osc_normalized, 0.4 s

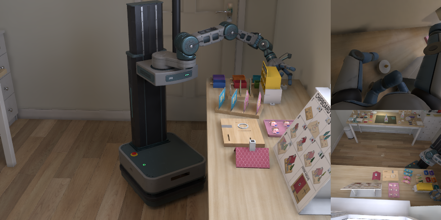R 542 511 28, 76 -10 -64, -13 -99 0, 59, tips 0 -39 158, 125 0 136, 0 39 158, 24 0 98. Base. Camera 2066 -1106 856, -79 44 -42, 49 87 -2

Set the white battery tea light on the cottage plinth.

[-0.002, 0.001, -0.046, 0.000, 0.000, 0.000, 0.26, 0.000, 0.000, 0.000, 0.000, 0.000, 0.000, 0.000, 0.000, 0.000, 0.000, 0.000, 0.000, 0.000, 0.000, 0.000]
